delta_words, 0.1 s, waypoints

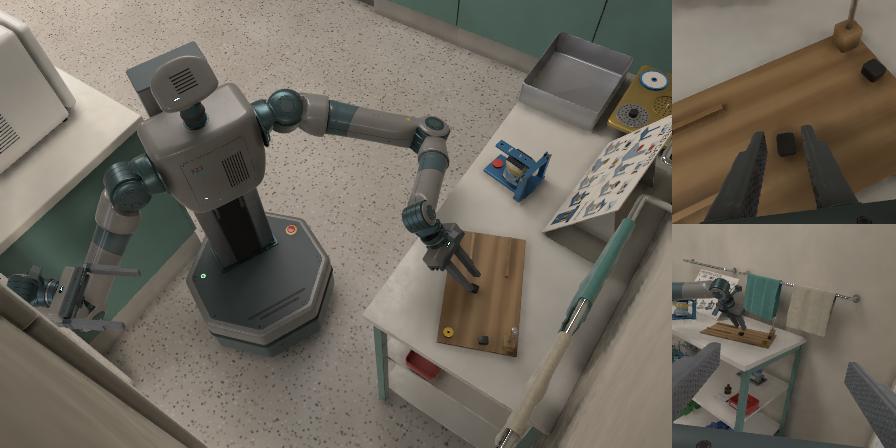R -608 1254 600, 99 8 -8, -8 -3 -100, 128. L 246 1492 732, 56 76 -34, -52 0 -85, 36. Base. Camera 1551, -7 85 53, 100 8 0

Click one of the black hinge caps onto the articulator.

R right 0 L right 11 down 29 near 7 tipaway 0 B500499500
